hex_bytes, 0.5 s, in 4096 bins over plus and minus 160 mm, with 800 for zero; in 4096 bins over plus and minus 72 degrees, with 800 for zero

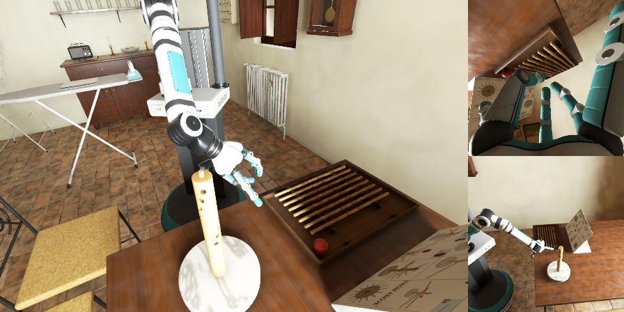R 31 426 541, 68 72 13, 66 -68 33, 16, tips 0 -16 147, 113 -37 129, 9 13 146, -10 13 146, -113 -36 130. Base. Camera 589, -4 55 84, 100 7 0

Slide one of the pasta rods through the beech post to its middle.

8AA8ED99C92892B4F5E5E800800800800800800800800800800800800800800800800800800
